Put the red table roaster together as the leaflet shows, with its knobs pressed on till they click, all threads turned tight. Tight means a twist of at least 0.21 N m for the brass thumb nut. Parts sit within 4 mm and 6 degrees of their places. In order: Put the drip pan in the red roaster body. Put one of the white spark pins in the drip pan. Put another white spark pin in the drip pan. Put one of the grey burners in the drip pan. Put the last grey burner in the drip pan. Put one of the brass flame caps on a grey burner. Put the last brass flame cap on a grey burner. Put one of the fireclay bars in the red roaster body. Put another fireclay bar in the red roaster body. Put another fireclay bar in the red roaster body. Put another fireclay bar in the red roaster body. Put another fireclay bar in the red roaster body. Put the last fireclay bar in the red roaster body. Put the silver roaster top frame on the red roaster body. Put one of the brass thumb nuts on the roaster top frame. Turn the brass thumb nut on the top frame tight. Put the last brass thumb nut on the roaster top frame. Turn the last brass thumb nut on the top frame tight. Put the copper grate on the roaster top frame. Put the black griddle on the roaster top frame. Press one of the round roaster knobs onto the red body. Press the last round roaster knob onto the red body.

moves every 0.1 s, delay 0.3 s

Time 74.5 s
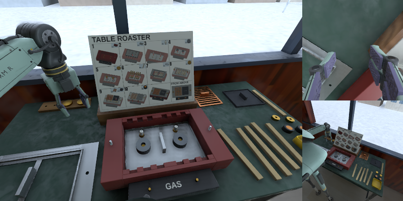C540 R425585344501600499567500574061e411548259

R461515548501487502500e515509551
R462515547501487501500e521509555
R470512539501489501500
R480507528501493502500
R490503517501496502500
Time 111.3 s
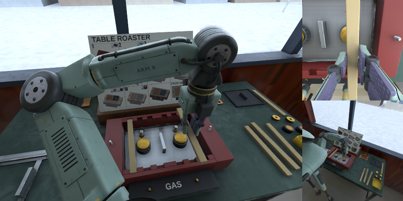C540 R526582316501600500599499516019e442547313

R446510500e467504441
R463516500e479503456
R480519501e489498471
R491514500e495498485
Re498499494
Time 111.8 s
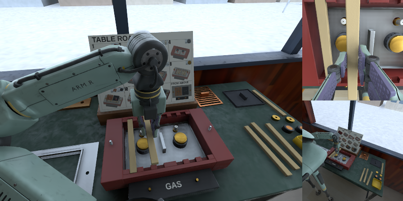C540 R495585316501600500599499517019e417549282

hold
hold
hold
R500502500
R500504500
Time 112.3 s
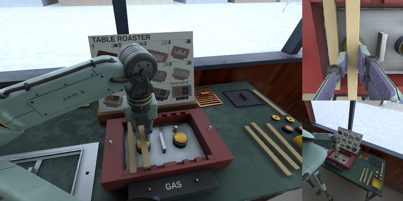C540 R492590316500600500599500516019e414549274

R500505500
R500505500
R501505500
R501505500
R500504500500499500500
R499502500500498500500
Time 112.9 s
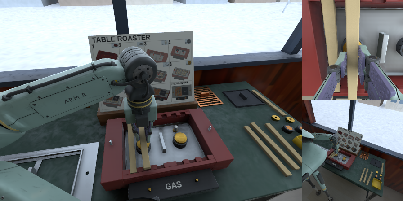C540 R492592316500600500599500516019e414550274

R500501500500501500500
R500502500501503500500
hold
R500501500500499500500
R500502500
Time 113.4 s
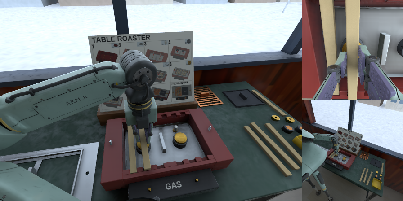C540 R492594316501600499599500517019e413551275

R500503500
R500504500e500499498
R500504500
R500504500
R500503500
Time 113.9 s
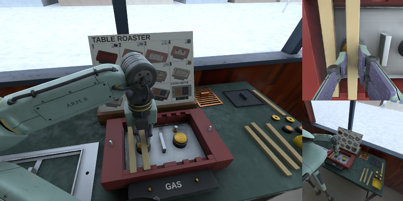C540 R492595316500600500599500516019e413552275

R500502500
hold
hold
R500500500
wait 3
R500500500500500500510
R500500500500500500508
hold
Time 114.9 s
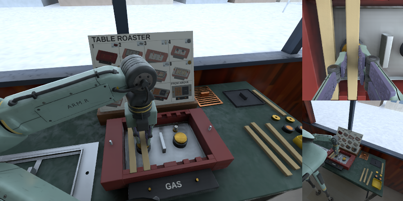C540 R492596316500600500599500516019e413552274

hold
hold
hold
R500490500
R502481500
R511479500
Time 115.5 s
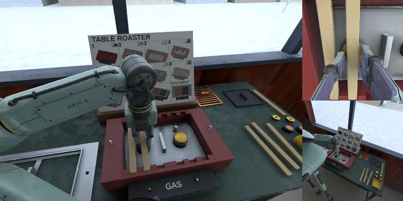C540 R492596316500600500599500516027e413552274

R523482501500500500505e514479517
R542487501e525470530
R557492501e535475548
R564496501e542490562
R565498502e549498564
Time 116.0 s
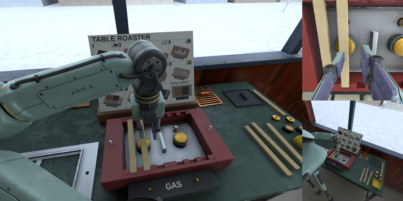C540 R499588316500600500599500516032e417546278

R567498501e556502562
R567498501e560502554
R566498502e563505547
R566498502e564500537
R567498501e566499529
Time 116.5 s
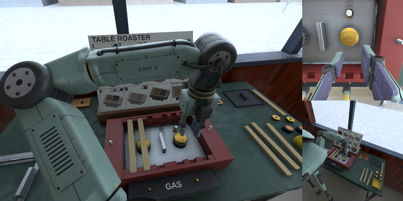C540 R533585317500600500599500516032e441539308

R566498501e567505525
R566499502e567505518
R566500502e565498508
R566501502e563498502
R564506502e561502499
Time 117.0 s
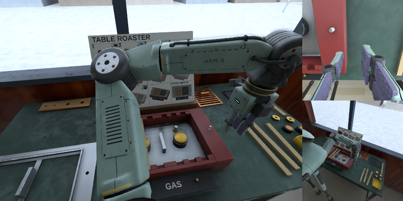C540 R568584317499600499599501516032e477540327

R559519502e554509498
R551530502e546514498
R531534502
R515532502
R504521501
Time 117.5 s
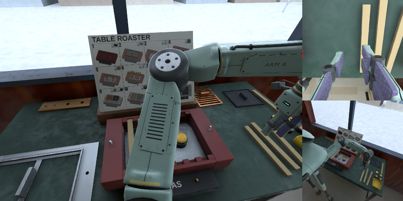C540 R601589317499600499599501516032e511541328

hold
hold
hold
R500514501
R500528501e498511504
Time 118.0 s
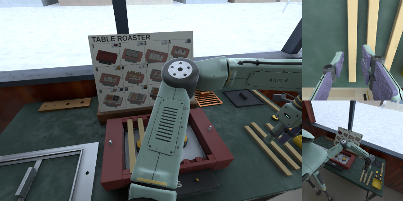C540 R608599317500600500599500516032e518547329

R499532501e497513505
R499525500e499510504
R500515500
hold
hold
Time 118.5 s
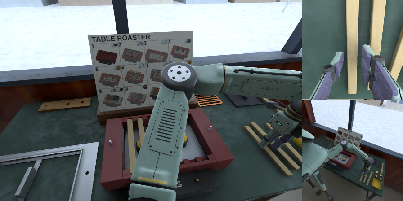C540 R607609318500600500599500516032e518551330

R499499500500499500476
hold
R500500500
hold
hold
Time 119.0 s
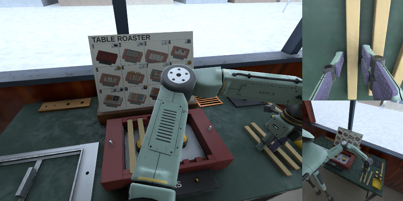C540 R607612318500600500599500517031e518553331

hold
hold
hold
hold
hold
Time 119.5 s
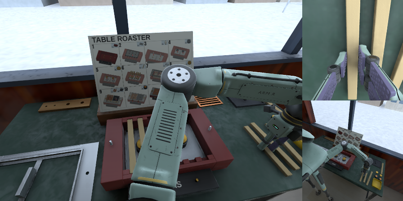C540 R607612318500600500599500517019e518553331

R500490500
R500477500
R498463500e498482494
R493455500e494477493
R475457500e477479497
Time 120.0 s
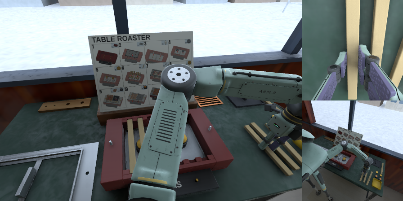C540 R607609318500600500599500517019e518552330

R456466500e459483501
R443478500e446489502
R438485499e441495501
R435490499e438498498
R436492500e439501494
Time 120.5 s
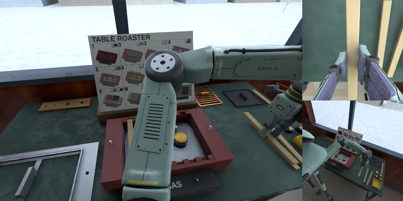C540 R594589318501600501599499517019e508542329

R435492500e438504490
R436492500e440506486
R435492499e440510483
R434492499e441514479
R434493500e442515474
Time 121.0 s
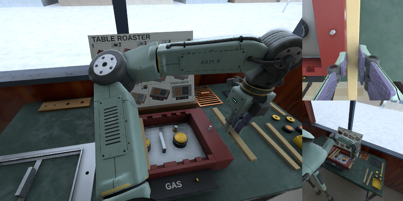C540 R557583318501600501599499517019e469542325

R435493500e442504462
R435495500e442499452
R436498499e445498444
R443507499e454499444
R453516500e464506453
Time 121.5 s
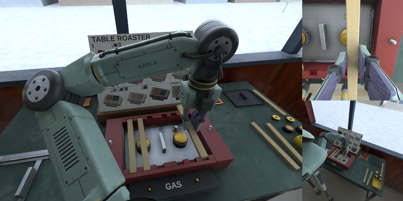C540 R526580318501600500599499517019e443547314

R470523500e477503464
R487525500e488500478
R495516500e495499490
R499505500500501500500e498501498
hold
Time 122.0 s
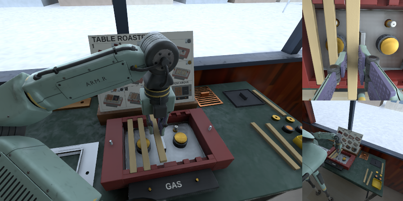C540 R502587318500600500599500517019e421548288

hold
hold
R500502500
R500504500
R500505500
R500504500
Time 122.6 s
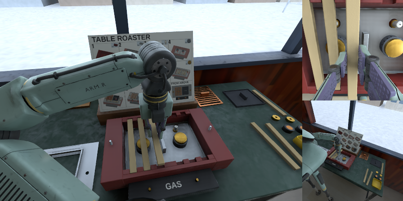C540 R502590318500600500599500516019e419548286

R500504500
R500505500
R500504500500498500500
R500502500
R500501500500501500500
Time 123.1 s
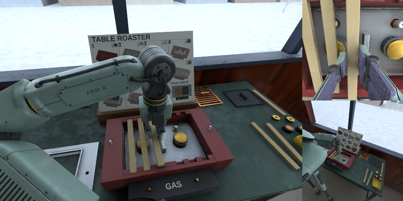C540 R502592318500600500599500516019e419549286

R500501500501504500500
R499501500501502500500
R500502500501499500500
R500502499
R500503499e500499499
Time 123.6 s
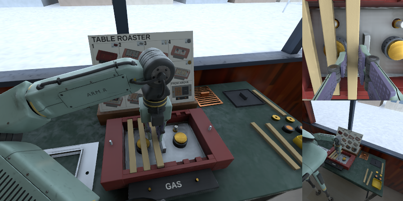C540 R502593318500600500599500516019e419551286

R500504500e500499499
R500504500
R500504500
R500504500
hold
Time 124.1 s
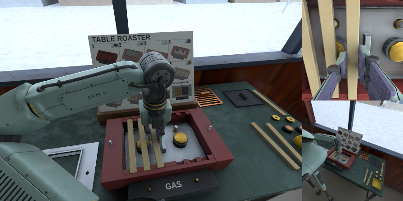C540 R502595318500600500599500517019e418551286

hold
R500500500
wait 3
R500500500500500500510
R500500500500500500508
hold
hold
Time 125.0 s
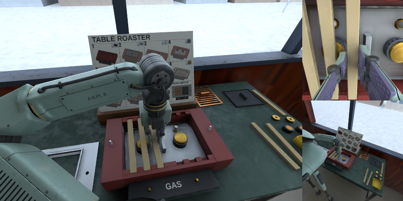C540 R501596318500600500599500517019e418551286

hold
hold
R500490500
R501478500
R503467501e507483501
R509463501500500500511e512476504
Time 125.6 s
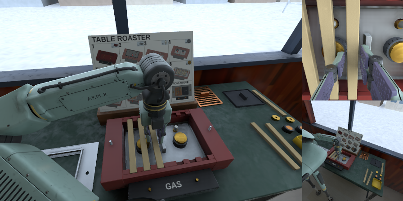C540 R501596318500600500599500517027e418551286

R529472501e523472518
R549484502e537472535
R562497503e546485551
R565504503e551498557
R565509503e555503554
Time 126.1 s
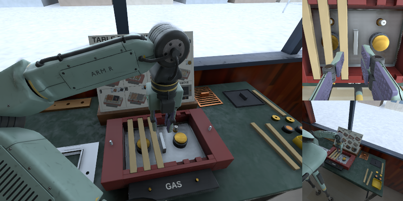C540 R510580318501600500599499517035e424542289

R566510503500499500500e560509551
R566511503e562507542
R565511503e560502531
R565510503e563509528
R565511503
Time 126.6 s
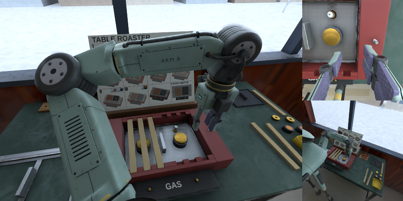C540 R544583319499600500598501517038e452539316

R566512503
R567511503500499499500e562501507
R566511503
R564511503
R565514503e561508494
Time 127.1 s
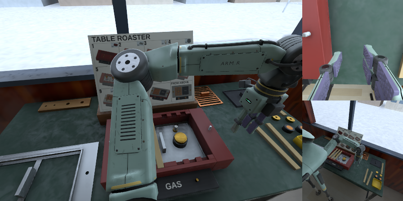C540 R579588321499600499598501518038e487542329

R560517503
R546518503
R529519503
R515513502501499498500
R505506501
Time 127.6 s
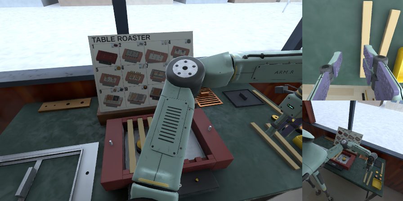C540 R612595322499600499598501518038e521545327

R500501501501500499500
hold
hold
hold
R500514500e499504502
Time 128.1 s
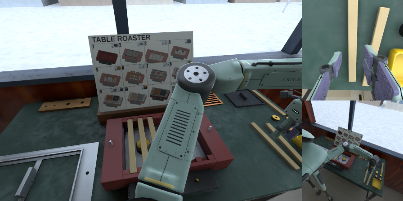C540 R618599322500600500598500519038e528549326

R500528501e498510504
R499532501e498513505
R499525500e499512504
R500514500e500506502
R500506500
hold
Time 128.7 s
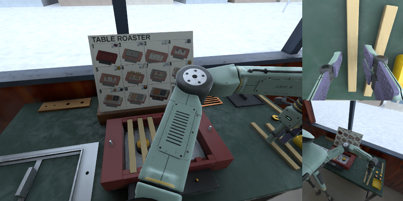C540 R617608322500600500598500519038e527553327

R500500500500500500470
R500500500
hold
hold
hold
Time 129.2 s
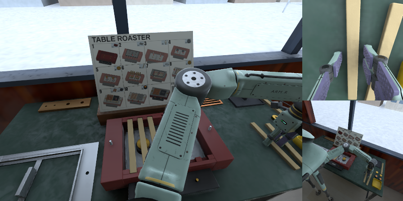C540 R617612323500600500598500519037e527554328

hold
hold
hold
hold
hold
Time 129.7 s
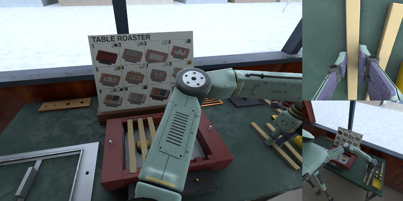C540 R617612323500600500598500519019e527554328

R500489500
R499479500
R492472500
R483472500
R465473499e467482504
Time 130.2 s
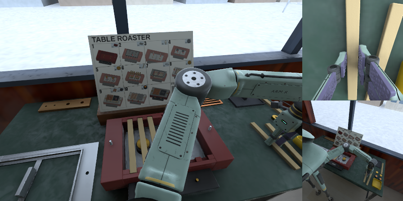C540 R617611322500600500598500519019e527554328

R450475498e452482506
R442478498e444486506
R440481499499501501500e444489503
R439482499e442491499
R438482498e442494496
